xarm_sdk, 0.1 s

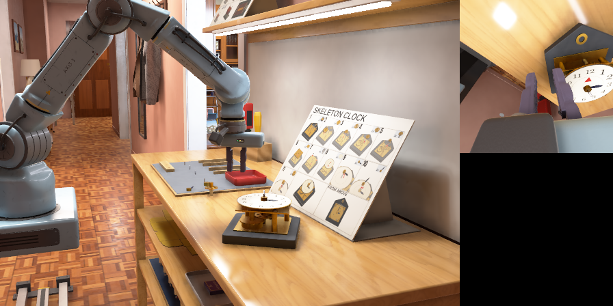R 555 -171 135, 0 0 -100, 85 -52 0, 21. Base. Camera 168 -1255 387, 33 93 -19, 94 -33 0
arm.set_servo_cartesian([555.0, -171.2, 135.0, 179.9, -0.3, 58.6])
arm.set_gripper_position(252)
base.move(0.0, 0.0, 0.0)

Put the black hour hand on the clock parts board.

arm.set_servo_cartesian([566.9, -231.2, 134.0, 179.8, -0.1, 58.6])
base.move(0.0, -0.3, 0.0)
